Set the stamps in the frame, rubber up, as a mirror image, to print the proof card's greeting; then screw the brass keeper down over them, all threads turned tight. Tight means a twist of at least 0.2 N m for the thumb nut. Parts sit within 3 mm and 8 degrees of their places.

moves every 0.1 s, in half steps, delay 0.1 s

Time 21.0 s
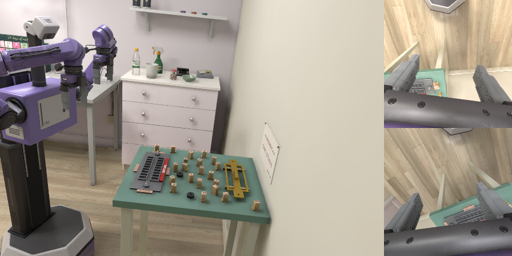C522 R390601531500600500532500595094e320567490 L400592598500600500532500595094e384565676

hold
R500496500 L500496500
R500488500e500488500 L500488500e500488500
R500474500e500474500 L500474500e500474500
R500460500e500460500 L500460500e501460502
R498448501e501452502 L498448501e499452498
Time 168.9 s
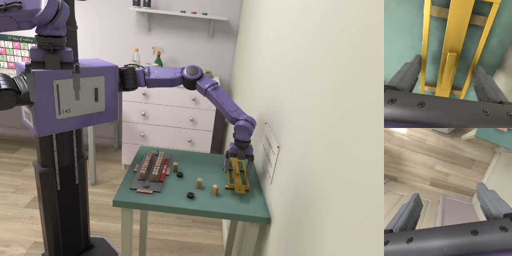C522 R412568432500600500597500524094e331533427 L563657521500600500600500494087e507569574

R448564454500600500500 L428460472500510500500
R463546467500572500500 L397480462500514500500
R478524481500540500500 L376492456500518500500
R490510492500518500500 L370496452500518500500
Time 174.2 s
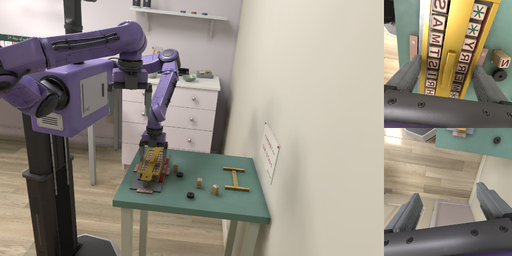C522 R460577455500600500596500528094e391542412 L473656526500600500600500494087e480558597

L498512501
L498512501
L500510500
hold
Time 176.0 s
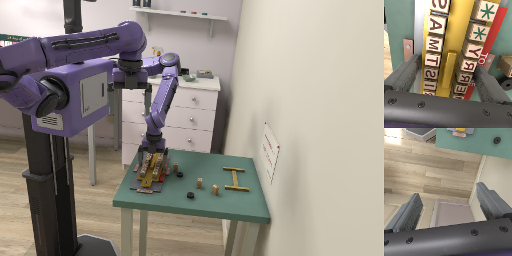C522 R460577455500600500596500528094e391542412 L472663526500600500600500494094e481562596

hold
L500462500
L502428499
L516428497500496500500
L536456492500490500500
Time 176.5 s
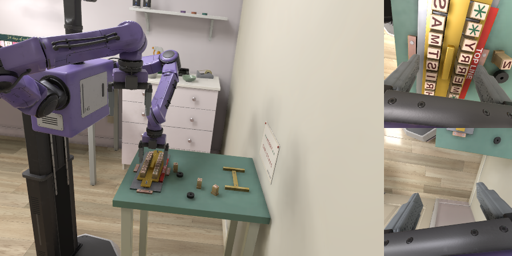C522 R460577455500600500596500528094e391542412 L473654526500600500600500495094e479557598

L569484483500482500500
L598496475500476500500
L618506470500474500500
L618510470500472500500
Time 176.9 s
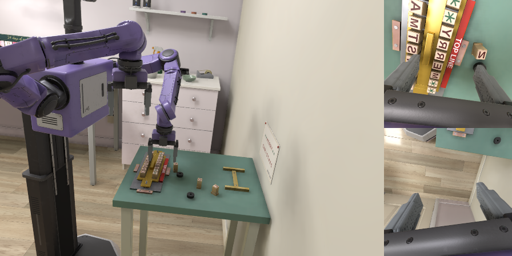C522 R460577455500600500596500528094e391542412 L488652522500600500600500508094e480559596

L599516476500478500500
L571518483499484498500
L538514491499490498500
L516506497
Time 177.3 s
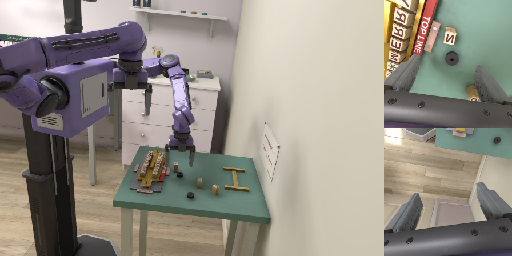C522 R460577455500600500596500528094e391542412 L502655518499600500598501519094e481564591

L504502500
hold
L500500500
L500500500500502500460
L500504500500512500460
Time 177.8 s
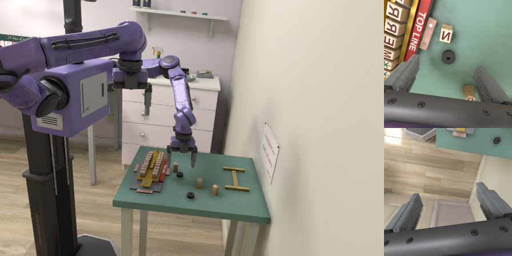C522 R460577455500600500596500528094e391542412 L503655518500600500598500520094e481564591

L501508502500520500460
L501516502500518500486
L501522502
L501532502
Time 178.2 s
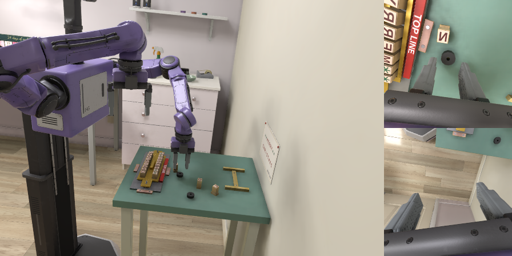C522 R460577455500600500596500528094e391542412 L503657519500600500599500510040e481566591

L500538500
L500544500
L500542500
L498530501
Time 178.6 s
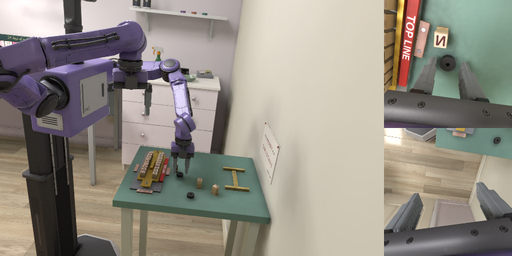C522 R460577455500600500596500528094e391542412 L503664519500600500600500510040e482570589

hold
hold
hold
L500500500500500500460
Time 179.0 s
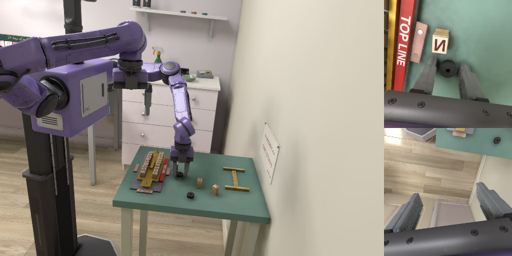C522 R460577455500600500596500528094e391542412 L503667519500600500600500510040e482571589

hold
hold
hold
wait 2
L500462500
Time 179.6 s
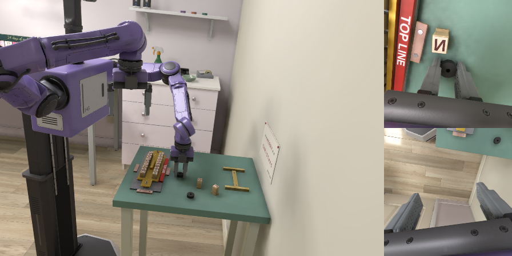C522 R460577455500600500596500528094e391542412 L503667519500600500600500510027e482571589

L497428503
L488414517500496500500e491438528
L473430537502490499500e490442544
L453456570502482499500e487452572
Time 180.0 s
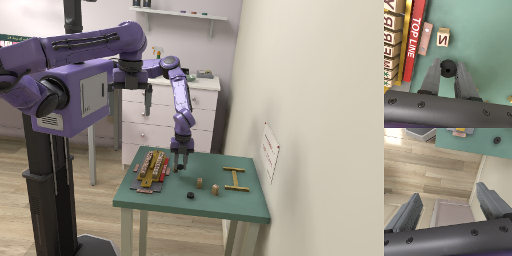C522 R460577455500600500596500528094e391542412 L501654521500600500599500512027e481562594

L434480596501476502500e484464593
L428494601501474502500e481478601
L431500593501476502500e485548621
L435502585501478502500e481610636
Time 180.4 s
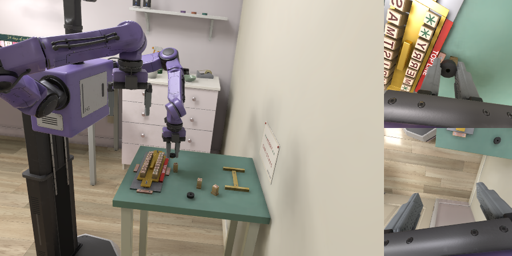C522 R460577455500600500596500528094e391542412 L490652537500600500597500526027e478560611

Re500500500 L433506594501474502500e461654650
L433512608500470500500e433648645
L439518603502472499500e424622617
L453520581502480499500e432582582
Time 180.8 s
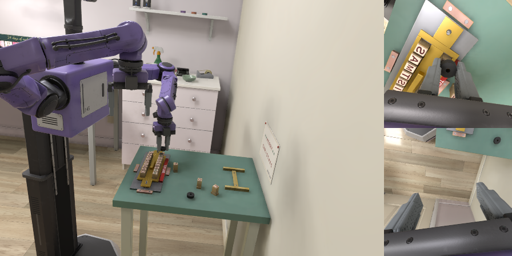C522 R460577455500600500596500528094e391542412 L478653554500600499591500540027e469584636

L471516546502488499500e457546542
hold
hold
hold
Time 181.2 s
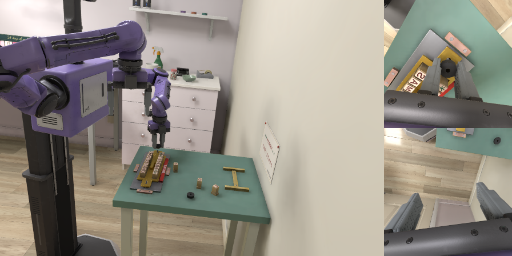C522 R460577455500600500596500528094e391542412 L474655559500600500589500545027e463590642

hold
L499506503500504500500
L498512501500506500500
L500514500500506500500
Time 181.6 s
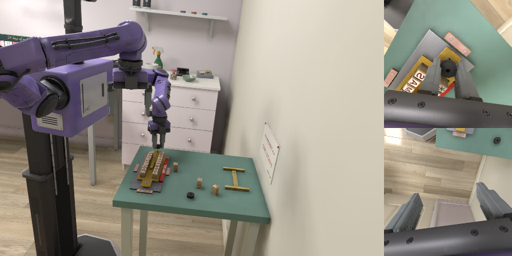C522 R460577455500600500596500528094e391542412 L474656560500600500590500544027e463590642

L501514497500504500500
L500518500
L500524500500502500500
L498518501
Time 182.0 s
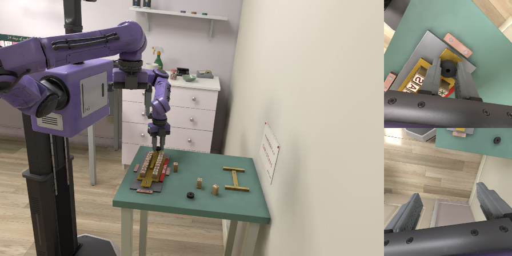C522 R460577455500600500596500528094e391542412 L474659559500600500591500542026e463591641

L500510500
hold
hold
L500502500500530500500
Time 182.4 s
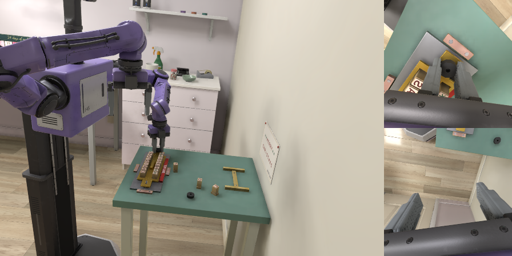C522 R460577455500600500596500528094e391542412 L474660559500600500591500542026e463592641

L500502500500564500500
L500502500500598500500
L500502500500620500500
L500502500500632500500
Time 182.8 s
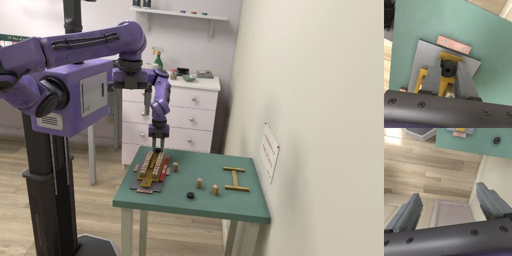C522 R460577455500600500596500528094e391542412 L474660559500600500600500493026e464589641

L500502500500638500500
L500502500500638500500
L500502500500638500500e506480495
L500502500500638500500
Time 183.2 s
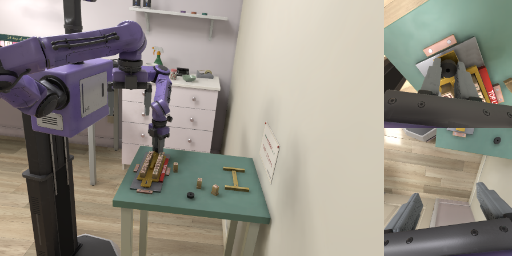C522 R460577455500600500596500528094e391542412 L474660559500600500562500422026e465584640

L500502500500638500500
L500502500500638500500
L500502500500638500500
L500502500500638500500e506482493
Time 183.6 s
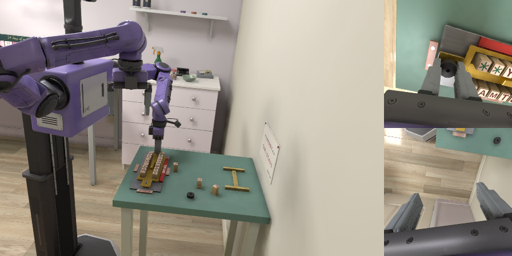C522 R460577455500600500596500528094e391542412 L474660559500600500483500401026e467580639

L500502500500638500500
L500502500500638500500
L500502500500638500500
L500502500500638500500
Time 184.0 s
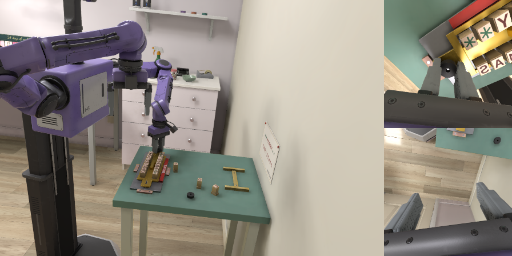C522 R460577455500600500596500528094e391542412 L474660560500600500415500447026e468576638

L500502500500638500500
L500502500500638500500
L500502500500638500500e506478489
L500502500500638500500
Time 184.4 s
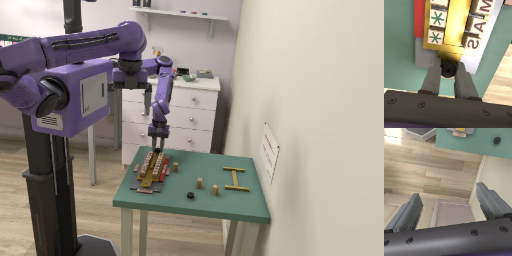C522 R460577455500600500596500528094e391542412 L474660560500600500404500527026e469571636

L500502500500638500500
L500502500500638500500
L500502500500638500500
L500502500500638500500e504476485
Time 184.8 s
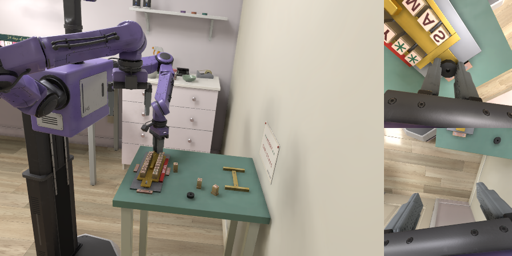C522 R460577455500600500596500528094e391541412 L474660559500600500456500590026e470566633

L500502500500638500500
L500502500500638500500
L500502500500636500500
L500502500500622500500
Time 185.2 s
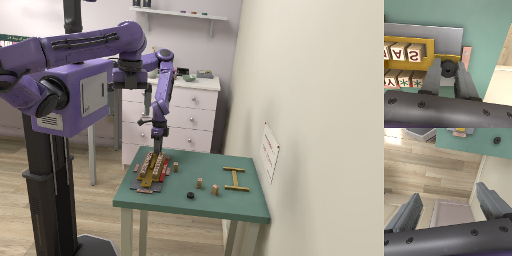C522 R460577455500600500596500528094e391542412 L474661559500600500537500593026e470562631

L500502500500600500500e502484490
L500502500500564500500
L500502500500532500500
hold
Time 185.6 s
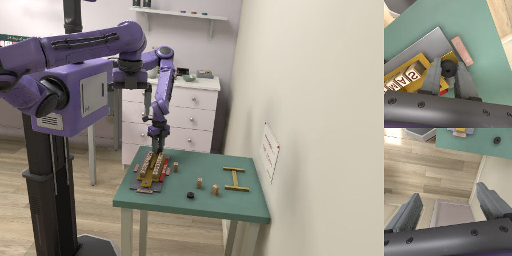C522 R460577455500600500596500528094e391542412 L474661559500600500575500567026e470559629

hold
hold
L500502500500498500510
hold
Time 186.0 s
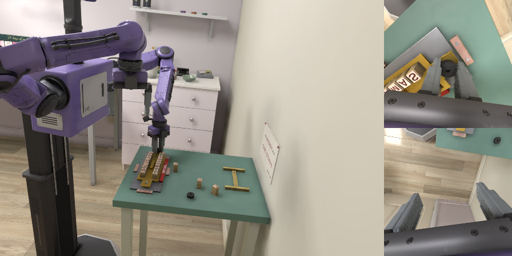C522 R460577455500600500596500528094e391542412 L474661559500600500575500566036e470559629

L500500500500494500500
L500498500500470500500
L500498500500438500500
L500500500500404500500
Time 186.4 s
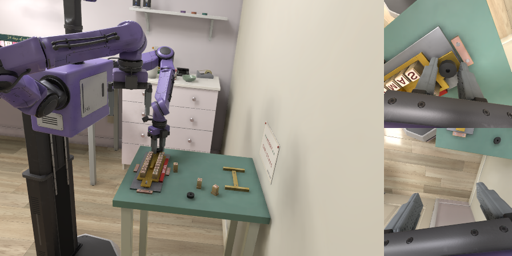C522 R460577455500600500596500528094e391542412 L474661559500600500564500577036e470560630

L500500500500380500500
L500500500500368500500e497530517
L500500500500364500500
L500500500499362498500
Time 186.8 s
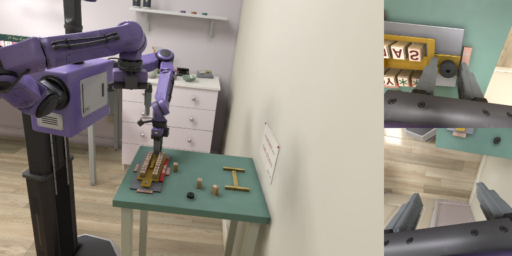C522 R460577455500600500596500528094e391542412 L474661559500600500494500600036e470565632

L500500500499362498500
L500500500500362500500
L500500500500362500500e495530518
L500500500500362500500
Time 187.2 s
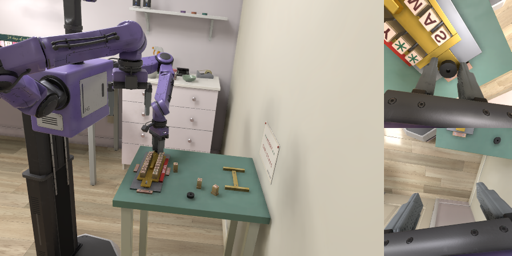C522 R460577455500600500596500528094e391542412 L474661559500600500422500562036e469569635

L500500500500362500500
L500500500499362498500
L500500500499362498500
L500500500500362500500
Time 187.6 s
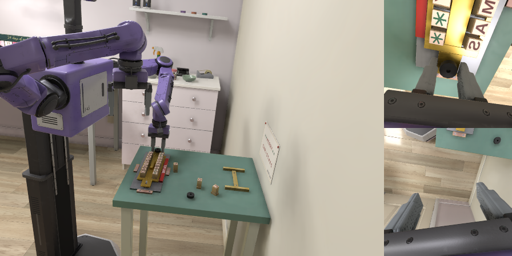C522 R460577455500600500596500528094e391541412 L474661559500600500401500483036e468574637

L500500500500362500500e494532511
L500500500500362500500
L500502500500362500500
L500500500500362500500
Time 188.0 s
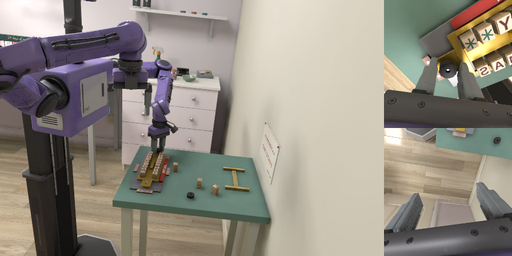C522 R460577455500600500596500528094e391541412 L474661559500600500447500415036e467579639

L500500500500362500500
L500500500500362500500
L500500500502362499500
L500500500502362499500
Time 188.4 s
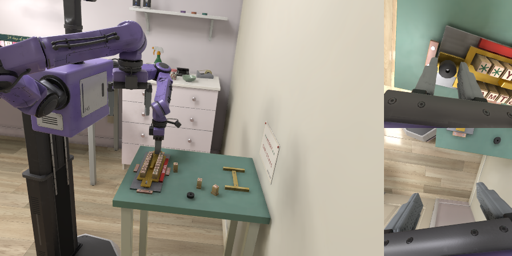C522 R460577455500600500596500528094e391541412 L474661559500600500527500404036e466583640

L500500500500362500500e492528506
L500500500499364498500
L498500501500364500500
L500500500500362500500
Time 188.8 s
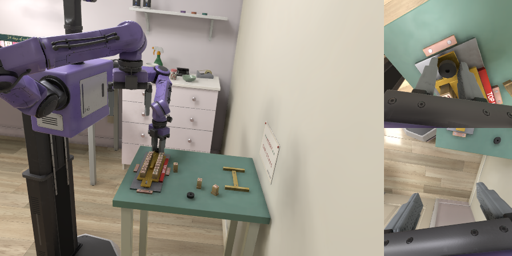C522 R460577455500600500596500528094e391542412 L474661559500600500590500456036e465587641

L500500500500364500500
L500500500500378500500
L500500500500400500500
L500500500500436500500
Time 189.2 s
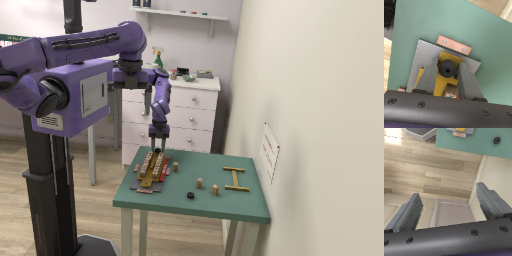C522 R460577455500600500596500528094e391542412 L474661559500600500596500529036e464590641

L500500500500468500500
hold
hold
hold
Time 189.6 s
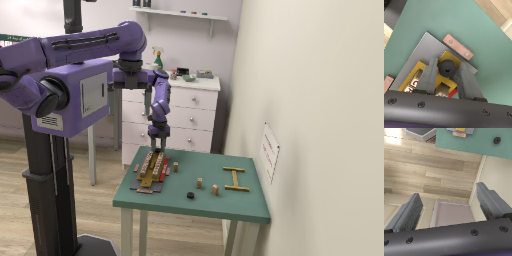C522 R460577455500600500596500528094e391542412 L474661559500600500591500542036e464591641

L498500501500500500464
L498500501500506500500
L498498501500530500500
L498498501500562500500e500496500
L498498501500596500500
